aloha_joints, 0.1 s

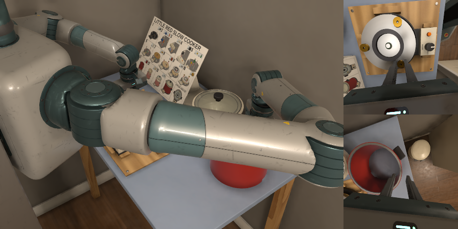R joints 84 71 -99 114 -98 77 -91, 500 -428 181, 0 0 -100, -70 -71 0, 38. L joints 71 30 -96 110 69 -82 -22, 514 102 89, 0 1 -100, -97 26 0, 25. Torso joints 808. Base. Camera -251 -665 961, 62 46 -64, 58 -81 -2
[1.239, 0.520, -1.683, 1.912, 1.196, -1.423, -0.391, 0.19, 1.462, 1.235, -1.724, 1.993, -1.710, 1.350, -1.591, 0.30, 0.808, 0.000, 0.000, 0.000]

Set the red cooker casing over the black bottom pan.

[1.206, 0.520, -1.636, 1.911, 1.177, -1.463, 0.024, 0.31, 1.463, 1.236, -1.724, 1.994, -1.709, 1.351, -1.591, 0.30, 0.807, 0.000, 0.000, 0.000]
